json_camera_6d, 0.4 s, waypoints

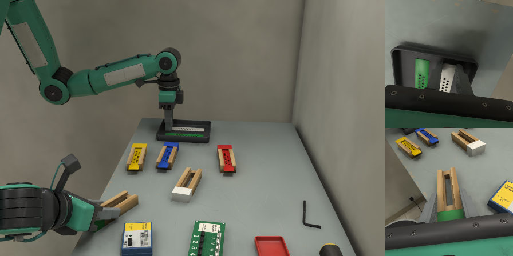R -179 168 832, 49 17 85, 83 22 -52, 39. L -74 -9 1290, -1 93 37, 9 -36 93, 24. Camera 1304, 2 -93 -37
{"right": {"position": [-0.179, 0.168, 0.832], "rotation": [0.272, -0.962, 0.034, 0.826, 0.216, -0.520], "gripper": 0.039}, "left": {"position": [-0.074, -0.009, 1.290], "rotation": [-0.996, -0.041, 0.080, 0.089, -0.364, 0.927], "gripper": 0.024}}

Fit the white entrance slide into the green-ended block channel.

{"right": {"position": [-0.180, 0.169, 0.833], "rotation": [0.274, -0.961, 0.033, 0.827, 0.217, -0.519], "gripper": 0.029}, "left": {"position": [-0.073, -0.036, 1.258], "rotation": [-0.975, -0.090, 0.203, 0.222, -0.355, 0.908], "gripper": 0.000}}
